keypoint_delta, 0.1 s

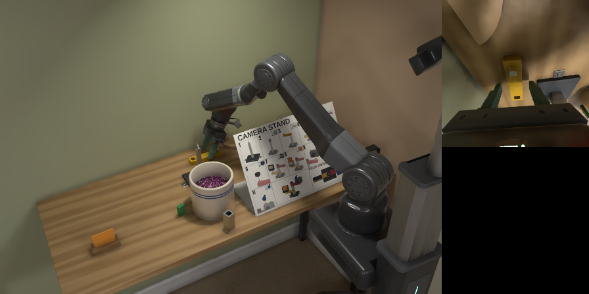R -114 1155 1531, -37 91 -16, 39 0 -92, 58. Base. Camera 1191, -3 60 80, 100 5 0

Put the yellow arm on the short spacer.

R494514498500501500500501500 B500500500
